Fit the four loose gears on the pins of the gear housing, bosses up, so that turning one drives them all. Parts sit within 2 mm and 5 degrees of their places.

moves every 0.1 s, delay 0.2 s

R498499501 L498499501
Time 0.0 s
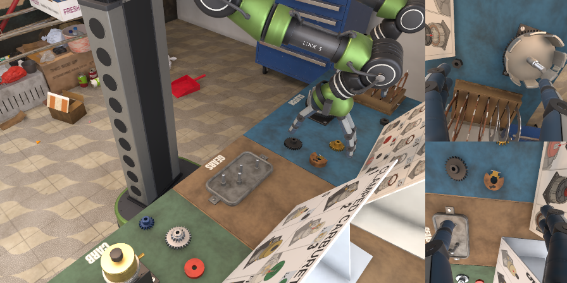C542 R566635402500600500585500447126t500425646i512574647m488574647e504550420 L611635467500600500415500553126t500575645i512426647m488426647e557549500

R498499501
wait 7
R498499500t500501500i500499500m500499500 L499498500t500499500i500501500m500501500
R497500497500500498500t500509500i500491500m500491500 L499497497499504499500t500491500i500509500m500509500
R495502494499499496500t500512500i500488500m500488500 L500496493499508498500t500488500i500512500m500512500
R492505491499498494500t500511500i500489500m500489500 L501494489498514497500t500489500i500511500m500511500
R490506488498497492500t500510499i500490499m500490499 L502492485498519496500t500489500i500511500m500511500
R487507485497496489500t500511500i500489500m500489500 L503489480498525495500t500489500i500511500m500511500
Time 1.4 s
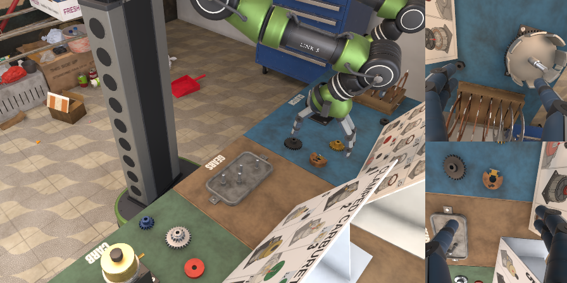C542 R565636401503600500585497448109t500436646i512562647m488562647e500553420 L611635465501600499419502559109t500564646i512437647m488437647e556549499

R483506482496494488500t500511500i500489500m500489500 L504487477498529494500t500489500i500511500m500511500
R478504481495493487500t500512500i500488500m500488500 L504488475498532494500t500489500i500511500m500511500
R473502480494492487500t500511497i500489496m500489496 L504490474497534493500t500489500i500511500m500511500
R468499480493492487500t500511493i500489492m500489492 L504495475497535493500t500489500i500511500m500511500
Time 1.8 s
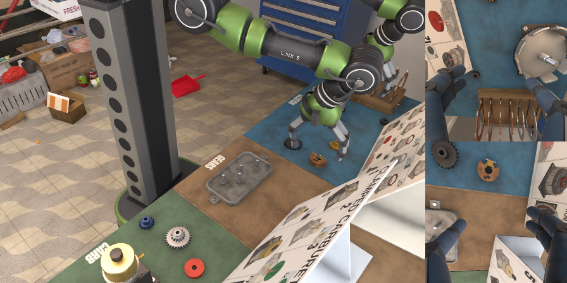C542 R561638395516599497587484454084t500449646i512550647m488550647e489561422 L613631457506600495442508581084t500551646i512450647m488450647e553549496

R463497479492492488500t500512486i500487485m500487485 L503499476496535493500t500489500i500511500m500511500
R455494477491492489500t500512486i500488487m500488487 L501504478495535494500t500489500i500512500m500512500
R448493475491492490500t500511490i500489491m500489491 L499508480495535495500t500488500i500512500m500512500
R438492472492493492500t500511496i500490497m500490497 L496510481496535496500t500488500i500512500m500512500
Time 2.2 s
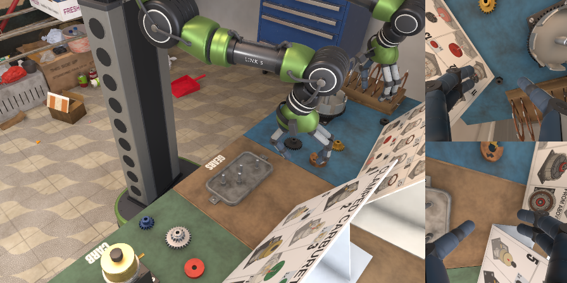C542 R549637387531595491588468464052t500464634i512533634m488533634e471570426 L615630448510599487480515597058t500538646i512463647m488463647e549550493

R431491469493495494500t500503498i500499499m500499499 L493511482497535497500t500487500i500513500m500513500
R426490468493496496500t500510495i500493497m500493497 L489512484499535499500t500487500i500513500m500513500
R425489469493496497500t500502499i500499499m500499499 L485513486500535500500t500494498i500504499m500504499
R425487471493495499500t500510497i500492498m500492498 L482514488502535501500t500484494i500512496m500512496
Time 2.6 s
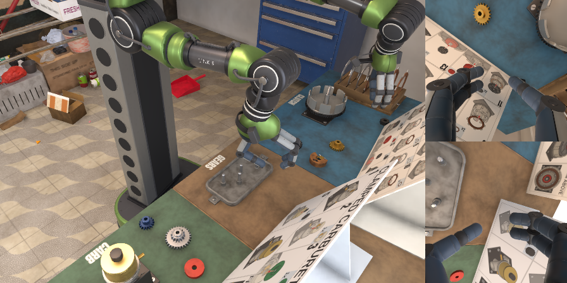C542 R528634377540591486587458474036t500473628i512526630m488526630e452575433 L613634442506598480521518596029t500523646i512477647m488477647e545553493

R425485473492494500500t500500503i500499502m500499502 L479516489503536501500t500496499i500504499m500504499
R426484475491494501500t500504499i500496500m500496500 L478517490503536500500t500487496i500511497m500511497
R426483476490494502500t500497503i500501502m500501502 L478519490503535499500t500505503i500498502m500498502
R427482477488494503500i500501501m500501501 L478519490503535498500t500496499i500503499m500503499
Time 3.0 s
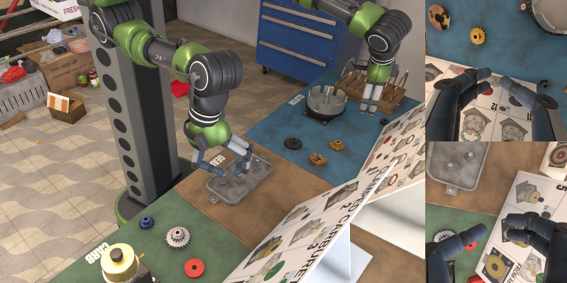C542 R503630367543588481587454483026t500479628i512521630m488521630e441576442 L607640437496598483558516580010t500513643i512485645m488485645e541555492

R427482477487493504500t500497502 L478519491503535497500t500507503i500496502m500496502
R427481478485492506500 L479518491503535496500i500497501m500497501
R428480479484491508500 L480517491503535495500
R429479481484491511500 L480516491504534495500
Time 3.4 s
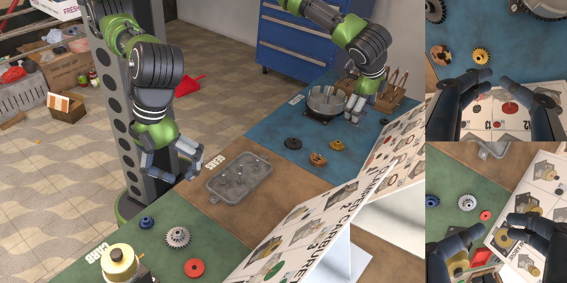C542 R478624358542587473590456497028t500477630i512522631m488522631e437575452 L599646434493599489586512550013t500515645i512485646m488485646e536558493

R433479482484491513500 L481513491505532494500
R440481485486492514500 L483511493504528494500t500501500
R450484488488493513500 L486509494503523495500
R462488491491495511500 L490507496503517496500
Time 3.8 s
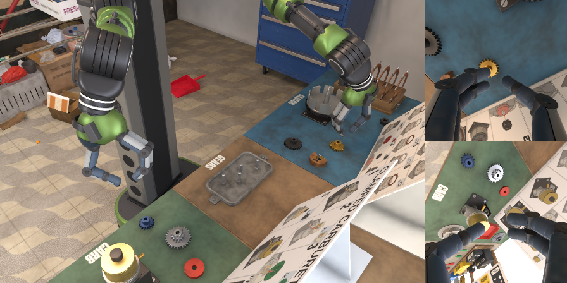C542 R455617351535586462594468514029t500476630i512522631m488522631e439574460 L593651431496600497599504514017t500518645i512483646m488483646e531561494

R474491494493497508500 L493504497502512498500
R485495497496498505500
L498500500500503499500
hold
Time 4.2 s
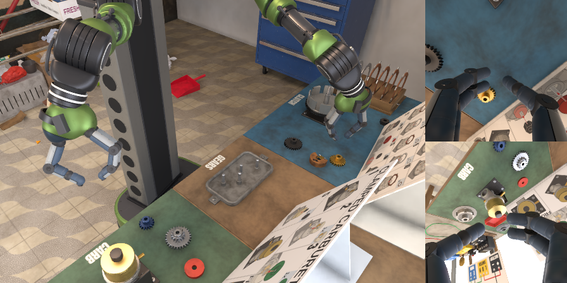C542 R445614349528585456595479522029t500476630i512522631m488522631e441574462 L591654429499600500600501497018t500518645i512483646m488483646e528562494

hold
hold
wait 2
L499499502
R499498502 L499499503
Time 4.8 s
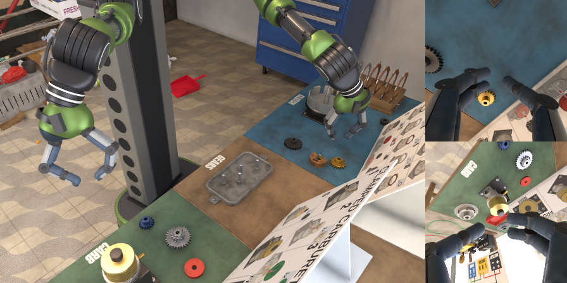C542 R444613348528585456596480522029t500476630i512522631m488522631e441574463 L590654429500600500600500497018t500518645i512483646m488483646e528562495

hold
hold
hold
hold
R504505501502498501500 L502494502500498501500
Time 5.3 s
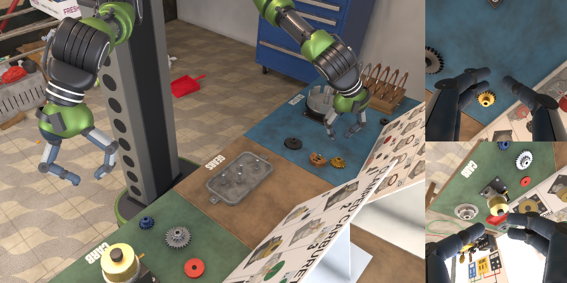C542 R444613349528585456596480522029t500476630i512522631m488522631e441574463 L590654430500600500600500497018t500518645i512483646m488483646e528563495

R509510502504495503500 L504488504500496501500
R515518504506491506500 L508480507500493501500
R520523505508488508500 L510475509500490502500
R526531507510485510500 L514467512500487502500
R532536508512482511500 L517459514500485503500
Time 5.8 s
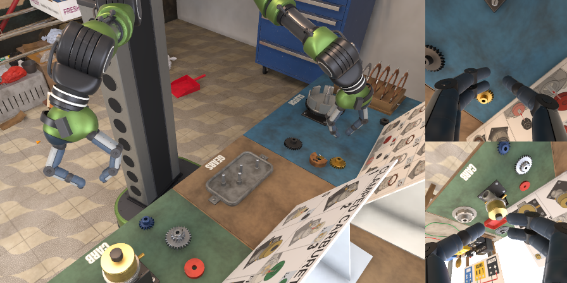C542 R447617349527589462595483527029t500476630i512522631m488522631e440574460 L592650431499600500600501502018t500518645i512483646m488483646e528563497

R538542510513479512500 L519451518498483505500
R542546511513477513500 L521444520496482506500
R544549511512476513500 L522440523494480507500
R545549510510476512500 L522438524493481507500
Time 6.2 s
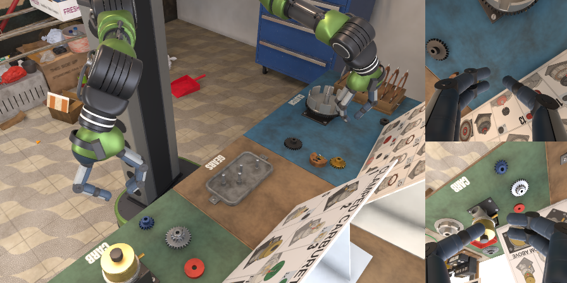C542 R458630352520596480589491545029t500476630i512522631m488522631e438575453 L598635435495600498598505520018t500518645i512483646m488483646e530564500

R541545506508477511500 L520440524491482507500
R535540500506478510500 L518444522490484507500
R526531495504482508500 L514452519491487507500
R519524493503485507500 L512460516492490506500
